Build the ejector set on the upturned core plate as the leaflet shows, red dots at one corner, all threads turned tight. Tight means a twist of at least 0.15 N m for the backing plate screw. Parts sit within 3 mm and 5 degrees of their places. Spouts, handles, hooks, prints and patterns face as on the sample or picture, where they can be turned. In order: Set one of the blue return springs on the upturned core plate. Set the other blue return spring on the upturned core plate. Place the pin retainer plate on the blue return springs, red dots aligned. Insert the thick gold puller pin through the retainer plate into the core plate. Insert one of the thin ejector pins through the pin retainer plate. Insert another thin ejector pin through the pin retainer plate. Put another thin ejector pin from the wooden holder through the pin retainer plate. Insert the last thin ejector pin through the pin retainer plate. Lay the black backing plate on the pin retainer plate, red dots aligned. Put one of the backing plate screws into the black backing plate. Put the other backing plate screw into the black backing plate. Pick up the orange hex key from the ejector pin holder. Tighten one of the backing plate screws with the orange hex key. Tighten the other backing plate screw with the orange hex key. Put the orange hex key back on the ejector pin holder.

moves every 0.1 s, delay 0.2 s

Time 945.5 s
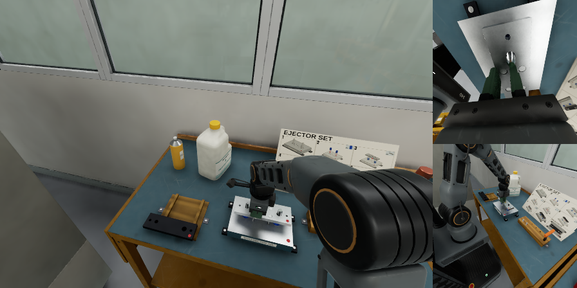C536 R538648349501600500525500597019e546547282

hold
R500489500
R498479500500500500540
R487474499500500500540
R474476499500500500540
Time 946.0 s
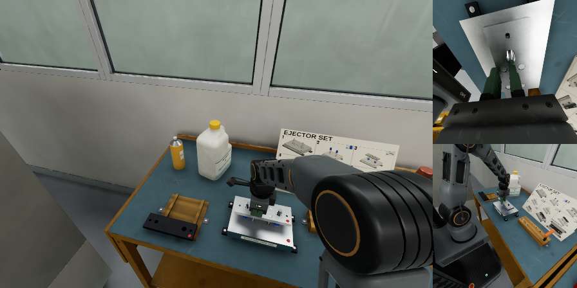C536 R538645349501600500525500597019e546546281

R460484500500500500540
R452493500500500500540
R448500500500500501540
R448503499500500501540
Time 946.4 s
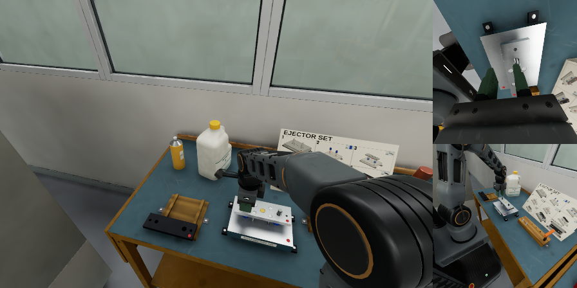C536 R522637349501600500525499597041e542545278

R449504499500500501532
R448505499
R448506500
R449507500
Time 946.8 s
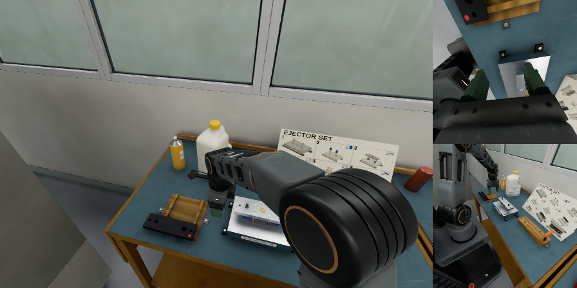C536 R503638349501600501525499597072e537547281

R449508500
R449508499
R449510499
R451512500
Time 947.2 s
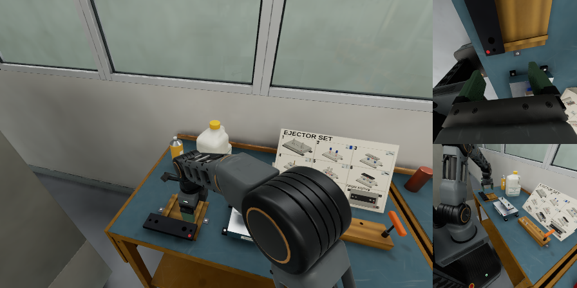C536 R478641348501600501525499597082e524553287

R456514500499499501500
R463515500
R477517500500500501500
R491517500
